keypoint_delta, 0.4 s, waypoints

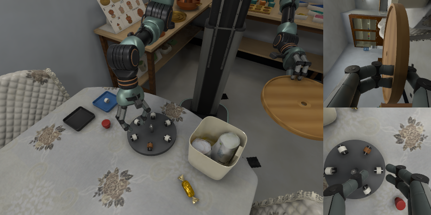R -99 498 366, 5 96 -28, -85 -11 -51, 34, tips 0 -26 146, 12 25 147, -12 25 147. L 481 394 484, -20 4 -98, 0 100 4, 8, tips 0 45 146, 12 20 117, -12 20 117. Base. Camera 611, -1 75 66, 100 1 0

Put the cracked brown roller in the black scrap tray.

R558536475489492456469486483t500500500i500500500m500500500 L501501500500489499500504500t500482498i500504494m500505494 B500500500
